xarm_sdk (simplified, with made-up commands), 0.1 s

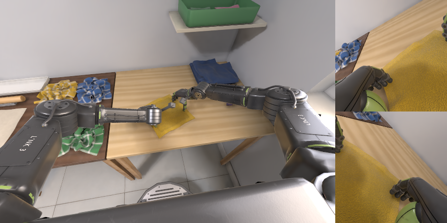R 587 -149 806, 0 8 -100, 86 50 4, 80, tips 15 -1 124, 21 94 125, 4 95 125, -12 95 121, -27 95 107. L 505 24 805, 5 -5 -100, -91 -40 -3, 81, tips 15 1 125, 21 -94 125, 4 -94 125, -12 -95 121, -27 -94 107. Base. Head -8 54. Camera 97 -12 1429, 58 -8 -81, -14 -99 0
right.set_servo_cartesian([587.4, -149.3, 805.8, 177.8, -4.2, 120.5])
right.set_gripper_position(709)
right.move_thumb(15.1, -0.6, 124.4)
right.move_index(21.4, 94.0, 125.1)
right.move_middle(4.5, 95.0, 125.4)
right.move_ring(-12.2, 94.8, 121.2)
right.move_little(-27.3, 95.2, 106.6)
left.set_servo_cartesian([505.0, 24.3, 805.0, -178.5, -3.5, -66.3])
left.set_gripper_position(713)
left.move_thumb(15.1, 1.1, 124.5)
left.move_index(20.9, -94.4, 125.3)
left.move_middle(4.1, -94.4, 125.3)
left.move_ring(-12.3, -94.6, 121.5)
left.move_little(-27.4, -93.9, 107.4)
base.move(0.0, 0.0, 0.0)
head.move(-8.0, 53.9)

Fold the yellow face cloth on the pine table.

right.set_servo_cartesian([587.7, -149.1, 796.9, 177.7, -4.2, 120.5])
right.move_thumb(15.2, -0.5, 124.4)
right.move_index(22.1, 94.4, 125.7)
right.move_middle(4.5, 94.8, 125.4)
right.move_ring(-12.2, 94.9, 121.2)
right.move_little(-27.3, 95.3, 106.6)
left.set_servo_cartesian([504.0, 23.5, 796.5, -178.3, -3.6, -66.1])
left.move_thumb(15.1, 1.0, 124.5)
left.move_index(20.9, -94.6, 125.3)
left.move_middle(4.1, -94.6, 125.3)
left.move_ring(-12.3, -94.8, 121.5)
left.move_little(-27.6, -95.6, 107.6)
